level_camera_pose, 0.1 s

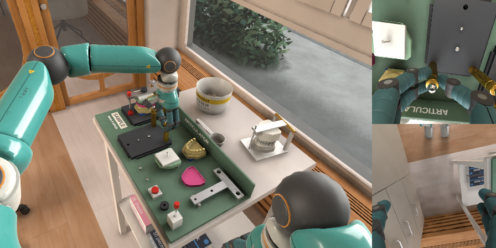R 146 472 161, 0 100 0, -41 0 91, 126, tips 0 -75 146, 12 74 147, -12 74 147. L -24 592 686, 0 100 1, -60 -1 80, 7, tips 0 13 145, 12 -11 146, -12 -11 146. Camera 1553, 5 65 76, 100 -7 0
R536618290500600500459500591126t500500500i500500500m500500500 L494648421500600501440499580007t500500500i500500500m500500500

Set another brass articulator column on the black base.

L494648422500600501486499599000t500488495i500508496m500509496
